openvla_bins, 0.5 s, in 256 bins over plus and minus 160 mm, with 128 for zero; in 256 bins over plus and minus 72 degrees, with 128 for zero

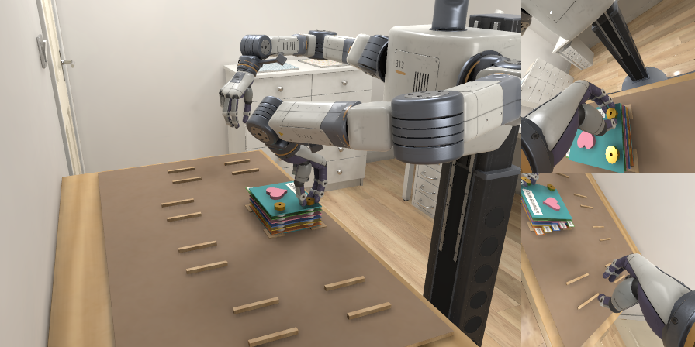R -59 -151 1323, 2 92 38, -59 32 -75, 34, tips 15 23 124, 24 71 126, 6 72 125, -10 40 66, -21 39 59. L 107 53 1015, 1 92 39, -74 27 -61, 16, tips 14 -29 125, 24 -61 126, 6 -58 125, -10 -43 56, -22 -42 51. Base. Camera 518, -2 -92 -39

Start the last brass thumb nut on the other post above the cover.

128 128 128 128 128 128 89 128 128 128 128 128 128 128 128 128 128 128 128 128 128 128 129 128 126 130 224 168 2 128 129 128 128 129 128 128 128 128 128 128 128 128 128 128 128 128 128
